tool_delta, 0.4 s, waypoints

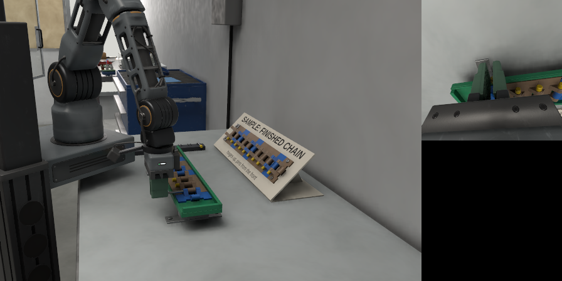R -115 390 859, 0 100 0, -29 0 96, 8. Base. Camera 459, 1 29 96, 100 -2 0

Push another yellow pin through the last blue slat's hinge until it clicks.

R495500500500500500492 B500500500
